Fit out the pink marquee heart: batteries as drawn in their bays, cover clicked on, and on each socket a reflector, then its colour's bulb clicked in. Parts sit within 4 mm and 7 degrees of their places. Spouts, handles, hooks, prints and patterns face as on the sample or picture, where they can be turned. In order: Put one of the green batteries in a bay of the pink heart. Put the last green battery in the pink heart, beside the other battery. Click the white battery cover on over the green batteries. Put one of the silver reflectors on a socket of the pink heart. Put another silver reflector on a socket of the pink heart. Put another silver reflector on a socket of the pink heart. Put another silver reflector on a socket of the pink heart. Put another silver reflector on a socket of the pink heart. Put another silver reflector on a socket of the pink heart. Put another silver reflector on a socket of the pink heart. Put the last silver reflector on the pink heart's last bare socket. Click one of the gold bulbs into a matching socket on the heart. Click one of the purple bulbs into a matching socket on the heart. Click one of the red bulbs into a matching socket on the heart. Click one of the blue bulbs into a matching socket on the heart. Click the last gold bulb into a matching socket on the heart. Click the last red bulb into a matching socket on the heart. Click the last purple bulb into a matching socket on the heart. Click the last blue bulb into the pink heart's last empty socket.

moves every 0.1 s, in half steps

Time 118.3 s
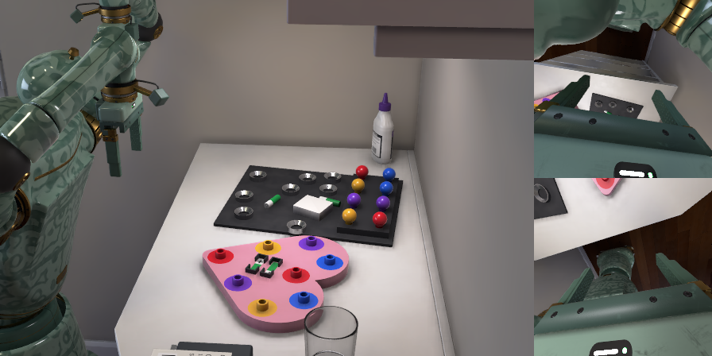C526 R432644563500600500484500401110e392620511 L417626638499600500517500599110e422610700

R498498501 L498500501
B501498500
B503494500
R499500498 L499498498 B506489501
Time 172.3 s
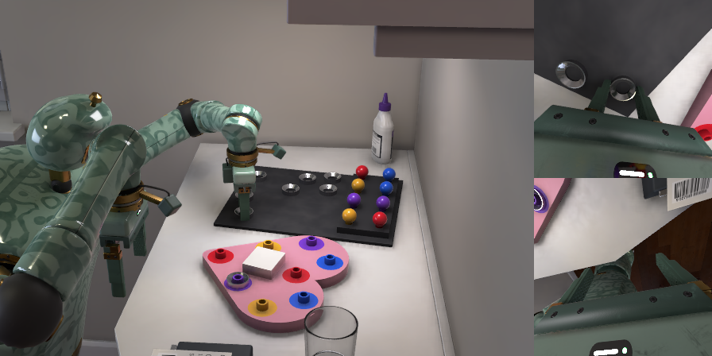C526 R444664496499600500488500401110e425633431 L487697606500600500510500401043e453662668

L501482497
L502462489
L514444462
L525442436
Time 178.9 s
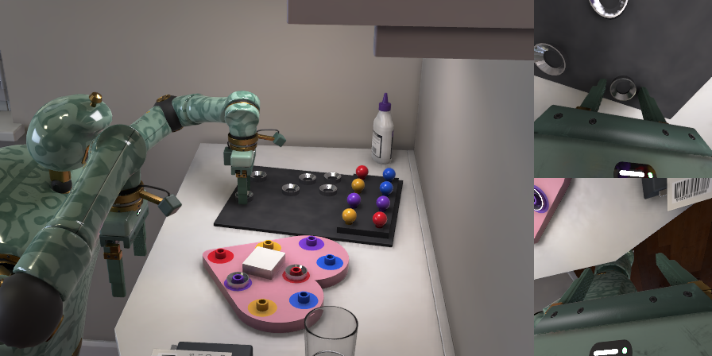C526 R444664496499600500488500401110e425633431 L487697627500600499492499400057e438663678

hold
L497498499500500500484
hold
hold
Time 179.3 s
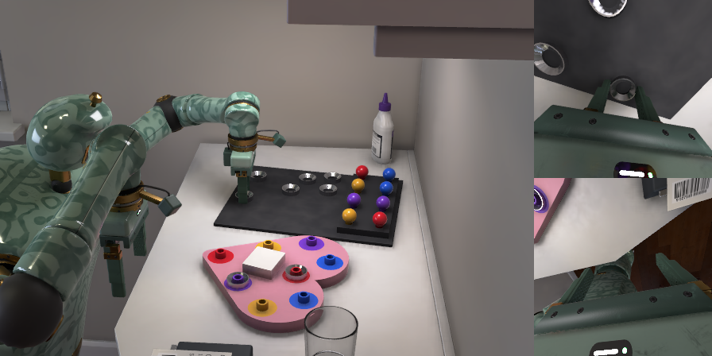C526 R444664496499600500488500401110e425633431 L486697627500600499492499400044e438663678

hold
hold
L500498500
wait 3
L499482498
L499462491
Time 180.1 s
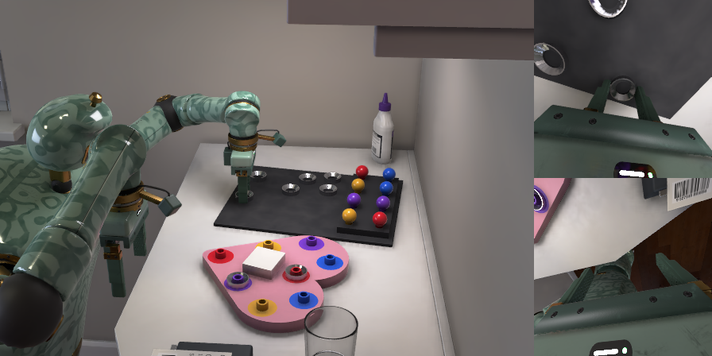C526 R444664496499600500488500401110e425633431 L487696627500600499492499400044e438662678

L502446463
L507442434
L511454410
L510470398
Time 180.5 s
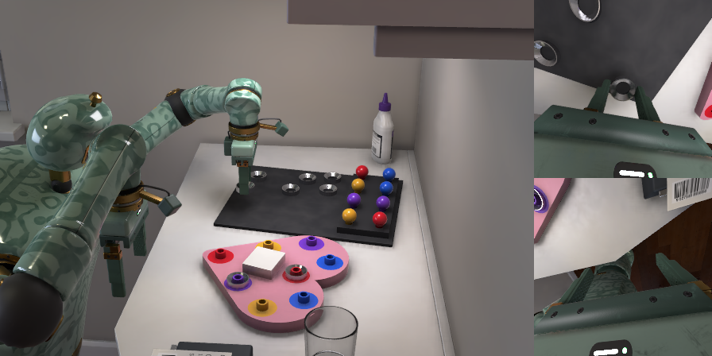C526 R444664496499600500488500401110e425633431 L488686614500600500492500400044e448656671

L510484394500500500500
L511490393
L510496391499500498500
L510498391
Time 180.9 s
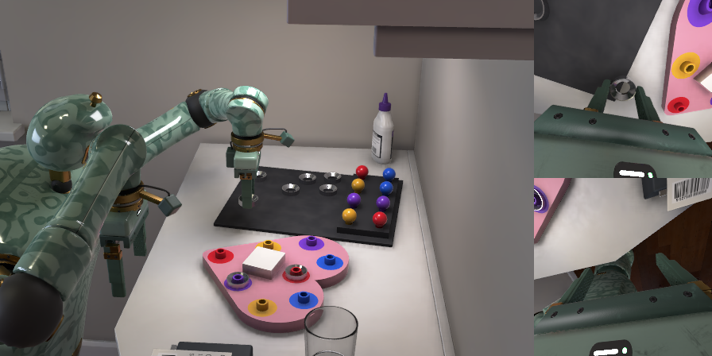C526 R444664496499600500488500401110e425633431 L490683592500600500492500400044e462652655

L510498391499500498500
L512498390
L512500390
L513500391499500498500
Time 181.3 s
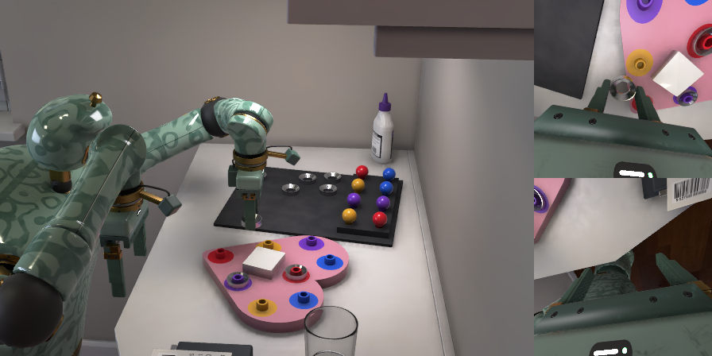C526 R444664496499600500488500401110e425633431 L492683569499600500492500400044e473650636

L513498391
L512498390
L512498390
L513498391
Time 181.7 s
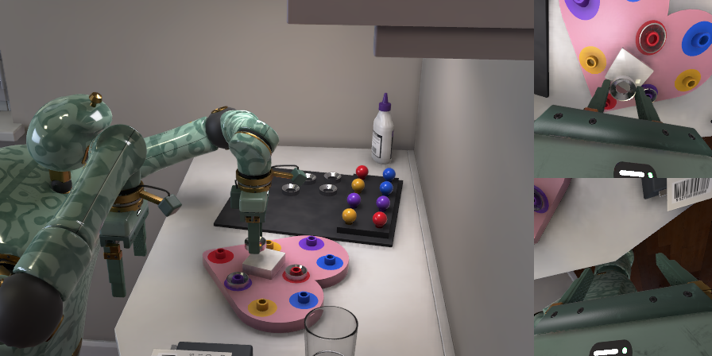C526 R444664496499600500488500401110e425633431 L494683545499600500492500400044e477648614

L513498391
L513498391498500497500
L513500391
L511506400
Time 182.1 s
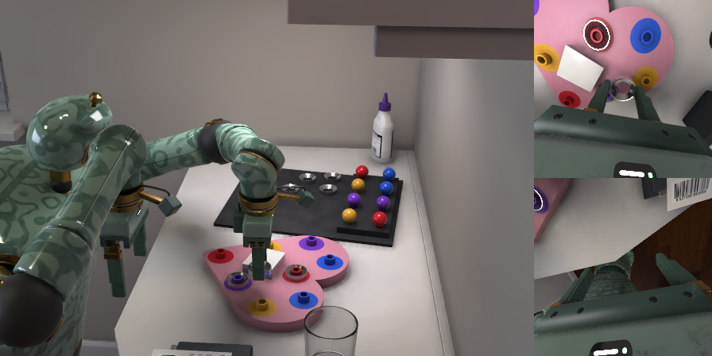C526 R444664496499600500488500401110e425633431 L496683523499600500492500400044e475646590

L509520432
L505528468
L505522492499500498500
hold
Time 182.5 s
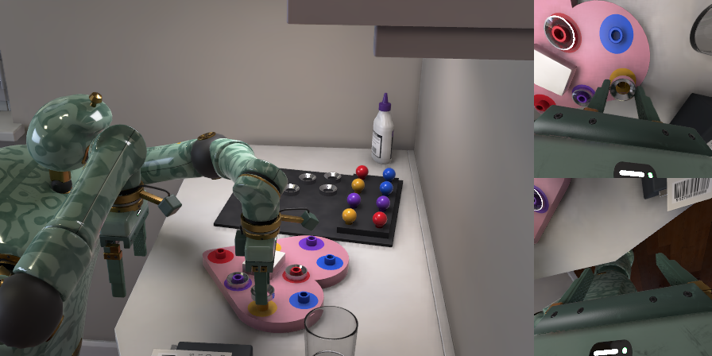C526 R444664496499600500488500401110e425633431 L497688513500600499492499400044e472648580

hold
hold
hold
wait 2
L499498503
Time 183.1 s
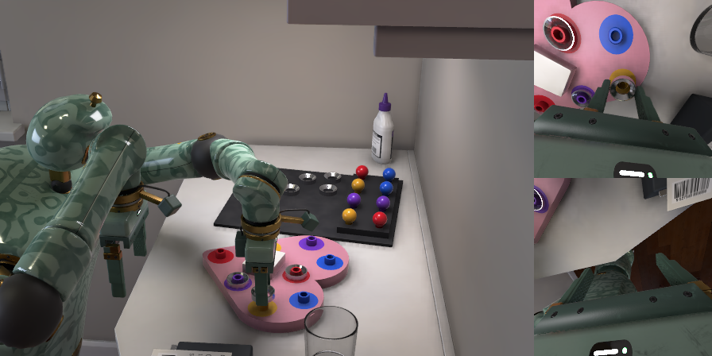C526 R444664496499600500488500401110e425633431 L497688513500600500492500400044e472648580

hold
hold
hold
L497508499
L496518498502500499500
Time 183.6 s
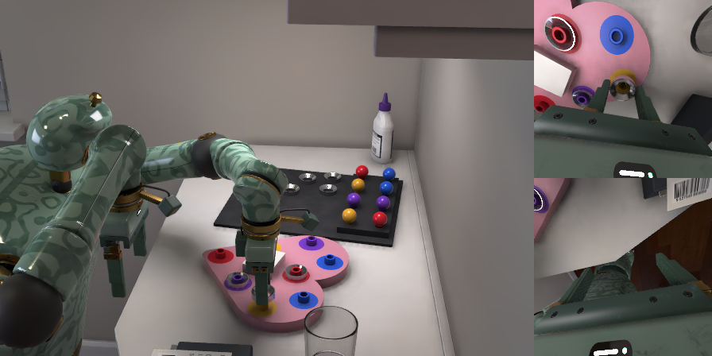C526 R444664496499600500488500401110e425633431 L497689513500600500492500400044e473649581

L497526499e507522500
L497526499e508526502
L498520501
L498514501
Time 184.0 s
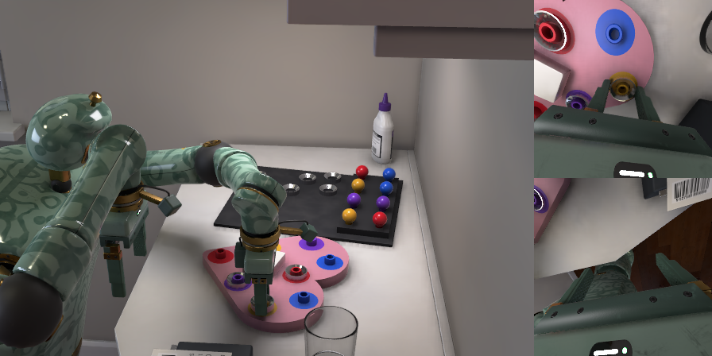C526 R444664496499600500488500401110e425632431 L496694513500600500492500400044e474653581

hold
L500502500
hold
hold
L500502500500500500510
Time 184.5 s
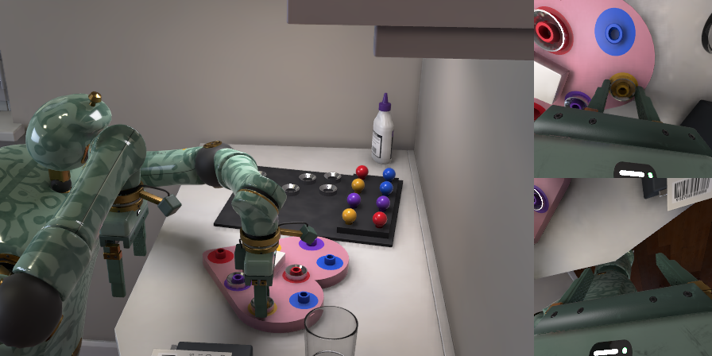C526 R443664496499600500488500401110e425632431 L496694513500600500492500400044e474654581

L500502500500500500507
hold
L498498501
L499486503
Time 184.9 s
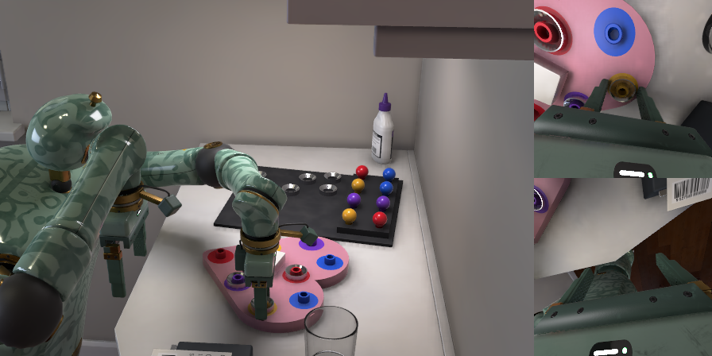C526 R444664496499600500488500401110e425633431 L496695513500600500492500400051e474654581

L499468506
L501458528
L506458565
L513470597
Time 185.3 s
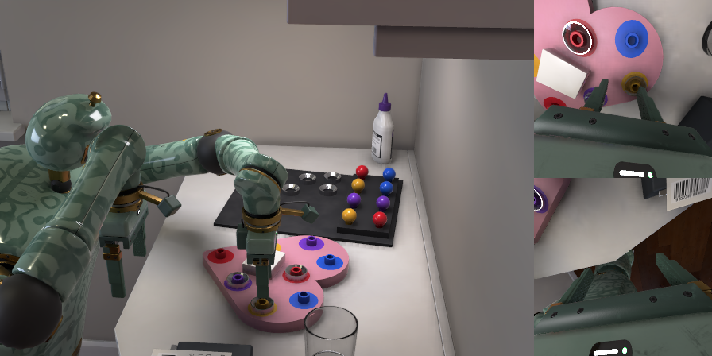C526 R443664496499600500488500401110e425632431 L497688519500600500492500400051e475649587

L512484611
L511494617501500502500
L511498617
L514500617501500502506
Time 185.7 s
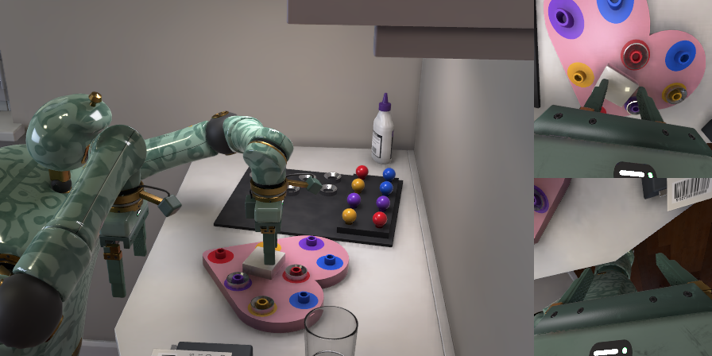C526 R444664496499600500488500401110e425633431 L501686546501600500492500400051e478648610

L514500617
L514500617501500502500e483508599
L511500617e478512595
L513500616501500502500e472508590
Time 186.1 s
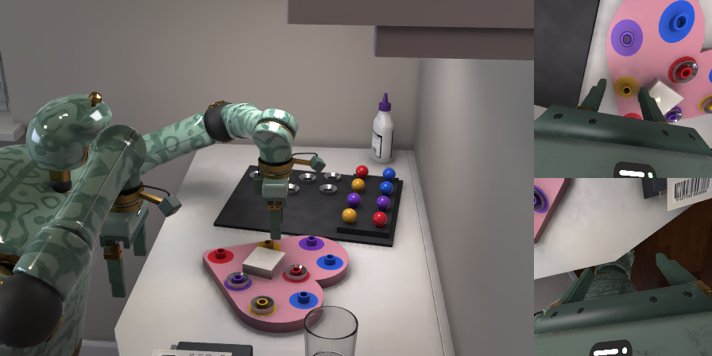C526 R444664496499600500488500401110e425633431 L505686570501600500492500400057e475650631

L514500617
L514498617501500502500
L513498616
L513500616
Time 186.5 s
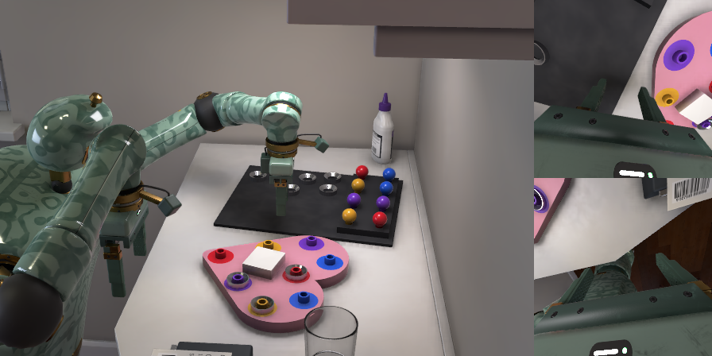C526 R444664496499600500488500401110e425633431 L508686594500600500492500400057e467651649

L513500616
L515498614
L515498614
L514500613500500500500
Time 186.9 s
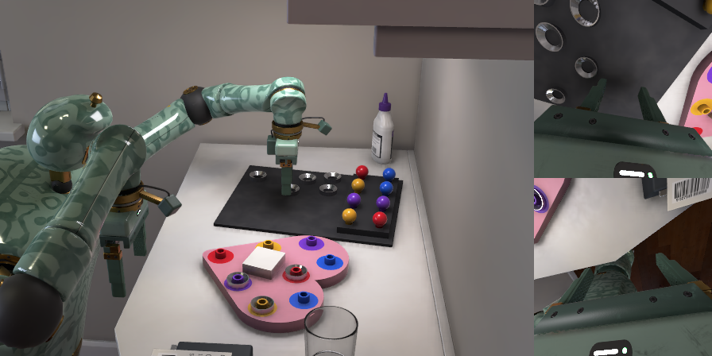C526 R444664496499600500488500401110e425633431 L512686619500600500492500400057e457651661

L514502613
L509512592
L504526554
L502528522
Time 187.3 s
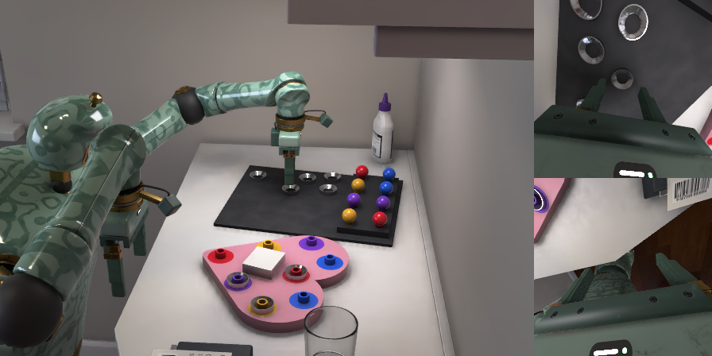C526 R444664496499600500488500401110e425633431 L514689635500600500492500400057e451653667

L502514506
hold
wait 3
L499500498
hold
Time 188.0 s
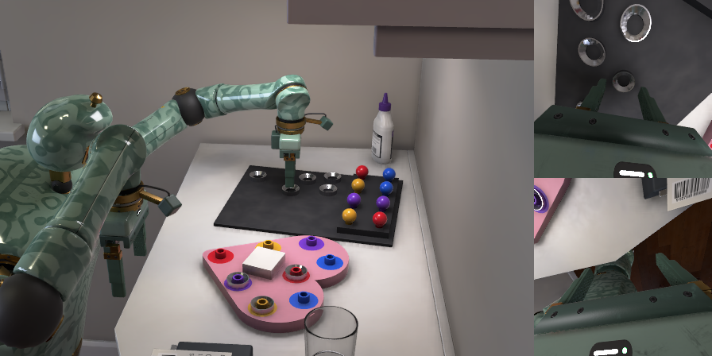C526 R444664496499600500488500401110e425633431 L514691635501600500492500400057e451654667

hold
hold
L499516498501500502500
L501532497
L502534499
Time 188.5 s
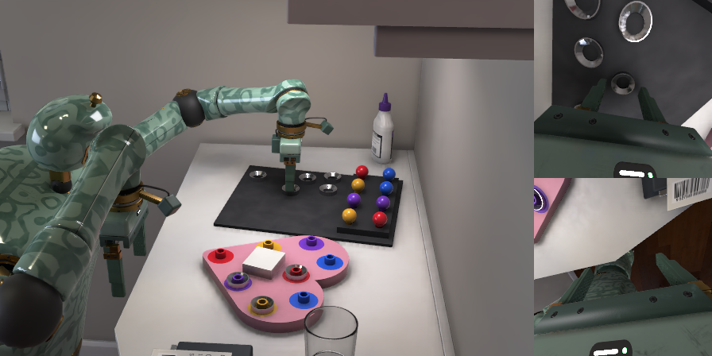C526 R444664496499600500488500401110e425633431 L515694635500600501492501400057e452656668

L500524500498500501500
hold
hold
hold
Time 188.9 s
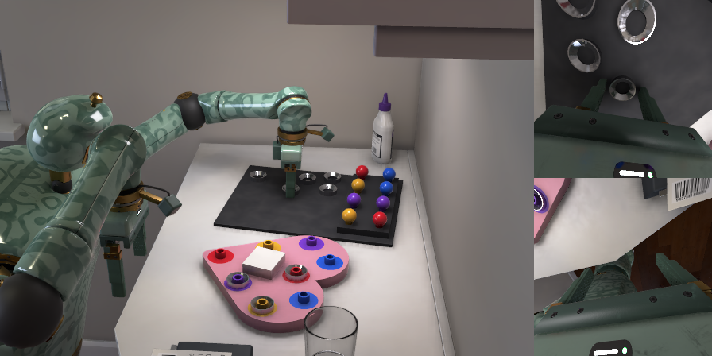C526 R444664496499600500488500401110e425633431 L515697635499600500492500400057e452657668

L497498499500500500484
hold
hold
hold
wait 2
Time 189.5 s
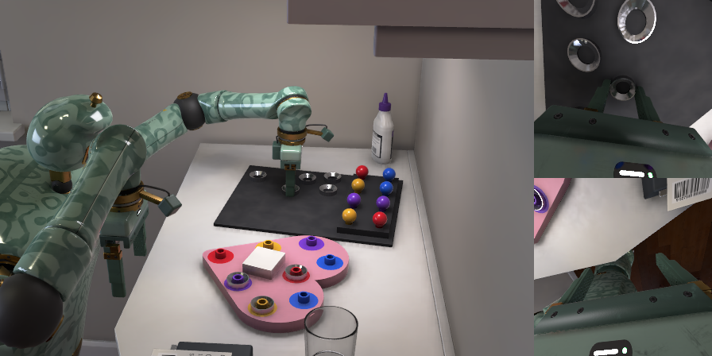C526 R444664496499600500488500401110e425633431 L515697635499600500492500400044e452657668

L502482499
L502466492500502500500
L505450468502504499500
L510444441502504499500
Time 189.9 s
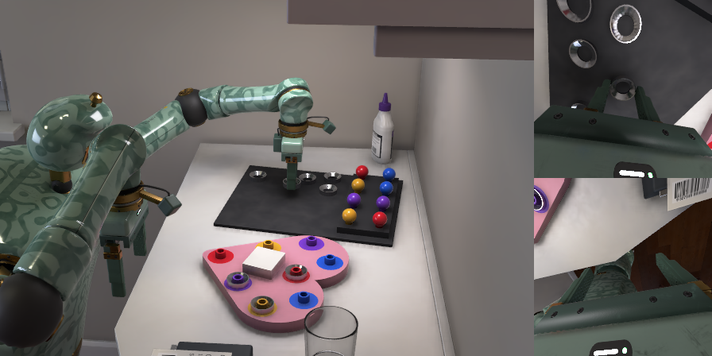C526 R444664496499600500488500401110e425633431 L516690630499600500491500400044e453654666

L516452418500506500500
L517468405499506498500
L519482400499506498500
L519488397500506500500
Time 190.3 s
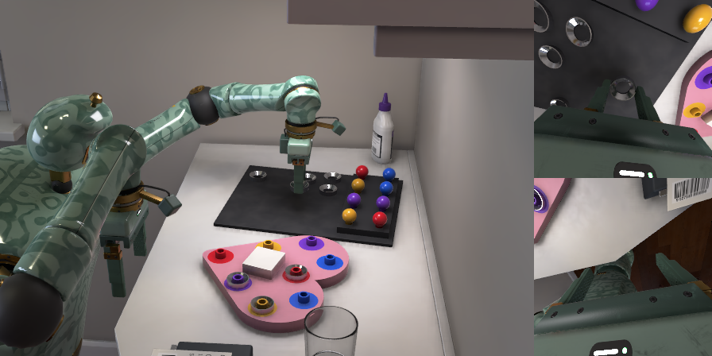C526 R444664496499600500488500401110e425633431 L519684610499600500486500401044e462649654

L519494397500506500500
L519498397
L519498397499504498500
L519496397499506498500
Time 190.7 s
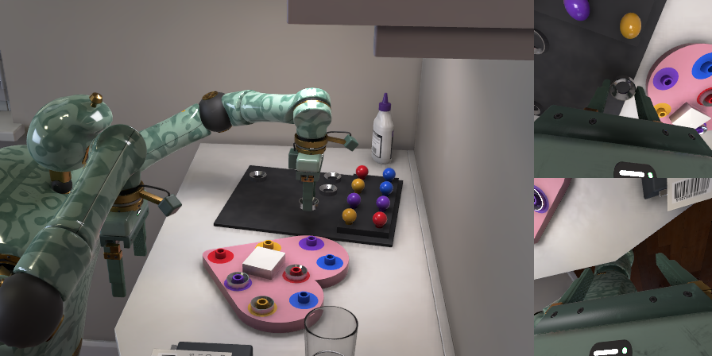C526 R444664496499600500488500401110e425633431 L523683588499600500483500401044e471647639

L519498397499506498500
L519498397499506498500
L519498397
L520498399501504497500
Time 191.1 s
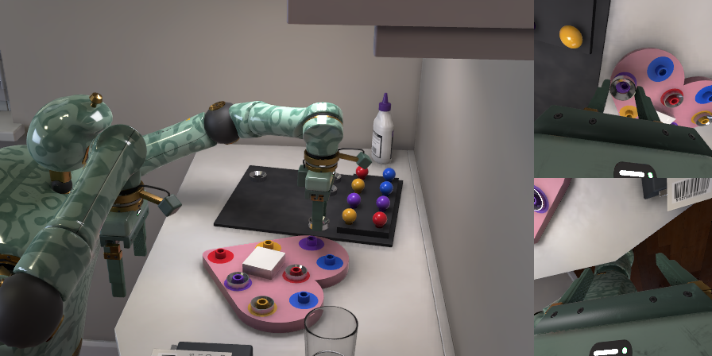C526 R444664496499600500488500401110e425633431 L527684566499600500479500402044e476646619

L520500402501506497500
L517506408499506498500
L512518437499504498500
L506528472499504498500
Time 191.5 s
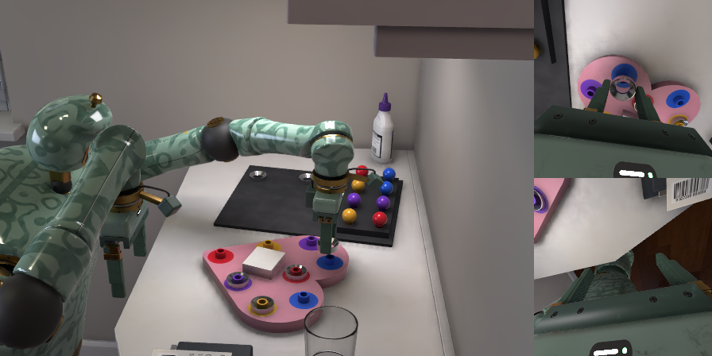C526 R444664496499600500488500401110e425633431 L530687550499600500476500403044e477647598

L502520496
L500508500500500500500
hold
L498498501
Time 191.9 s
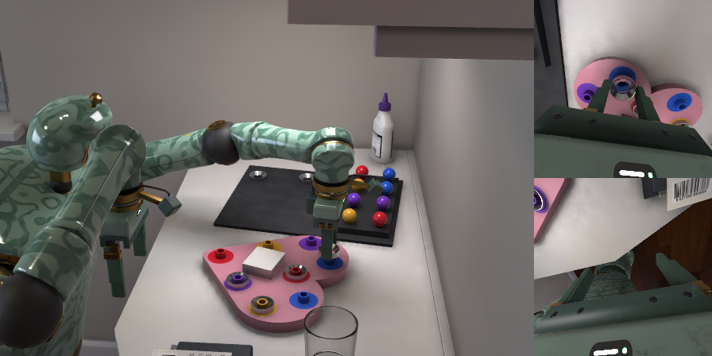C526 R444664496499600500488500401110e425633431 L530689550499600500475500403044e477649597

L499500503
L502504503
L503510501499500498500
L503520501
